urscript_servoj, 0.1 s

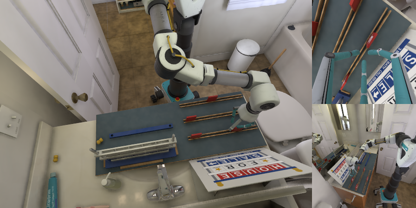R joints 72 20 -94 82 75 -78 79, 612 -43 116, -2 0 -100, 96 -26 -1, 28, tips 0 -21 199, 17 10 199, -18 10 200. Torso joints 534. Base. Camera 737 -507 945, -45 16 -88, 42 90 -5
servoj([1.2569, 0.3522, -1.6450, 1.4257, 1.3086, -1.3650, 1.3803])
rq_move(214)
set_thumb([0.000, -0.021, 0.199])
set_index([0.017, 0.010, 0.199])
set_middle([-0.018, 0.010, 0.200])
set_torso([0.534])
set_base([0.000, 0.000, 0.0000])

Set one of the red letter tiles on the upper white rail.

servoj([1.2424, 0.2287, -1.6422, 1.2763, 1.3004, -1.3474, 1.3616])
set_index([0.018, 0.010, 0.200])
set_middle([-0.018, 0.011, 0.200])
